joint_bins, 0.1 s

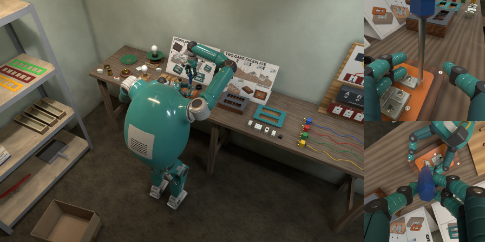R joints 121 37 -77 92 107 -90 16, 440 32 1042, 2 2 -100, 41 91 2, 12, tips 0 -14 146, 12 18 146, -12 12 146. L joints 27 38 -22 123 67 -45 64, 440 28 893, 40 -85 -34, -91 -42 -2, 51, tips 0 35 145, 12 -33 147, -12 -33 146. Torso joints 446. Base. Camera -872 -680 2171, 58 35 -73, 51 -86 0

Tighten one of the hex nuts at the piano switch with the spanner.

131 128 125 129 129 130 172 1 128 128 128 128 128 128 128 128 128 128 128 128 128 128 128 128 103 128 128 128 128 128 128 128 128 128 128 128 128 128
